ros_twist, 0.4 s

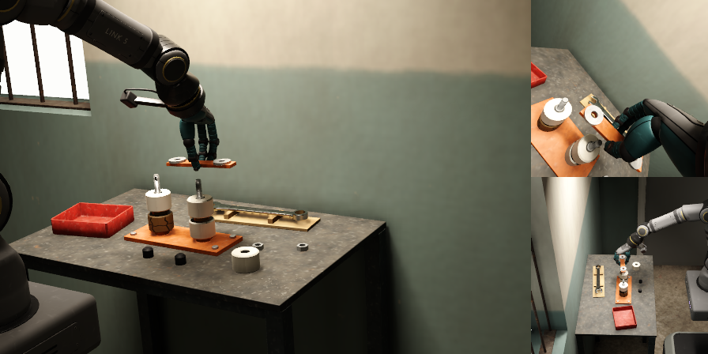R 511 -48 947, 0 0 -100, 100 8 0, 17, tips 13 24 104, 20 54 106, 6 54 105. Base. Camera -609 -860 1319, 82 50 -28, 51 -86 -6

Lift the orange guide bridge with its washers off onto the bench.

twist: {linear: {x: 0.017, y: -0.126, z: -0.005}, angular: {x: 0.01, y: 0.01, z: 0.24}}
gripper: {position: 0.002}
thumb: {thumb_x: 0.000, thumb_y: 0.000, thumb_z: 0.000}
index: {index_x: 0.000, index_y: 0.000, index_z: 0.000}
middle: {middle_x: 0.000, middle_y: 0.000, middle_z: 0.000}
cmd_vel: {linear: {x: 0.000, y: 0.000}, angular: {z: 0.000}}
